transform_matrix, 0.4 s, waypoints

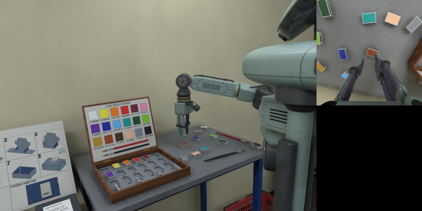R 727 41 76, 2 1 -100, -39 92 0, 30. Base. Camera -176 548 422, 90 -38 -20, -40 -92 -6
matrix: -0.922 -0.386 0.022 0.727 -0.385 0.923 0.009 0.041 -0.024 0.000 -1.000 0.076; gripper: 0.030
base: 0.000 0.000 0.000

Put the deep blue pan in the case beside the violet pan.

matrix: -0.899 -0.438 0.000 0.759 -0.438 0.899 0.000 -0.038 0.000 0.001 -1.000 0.065
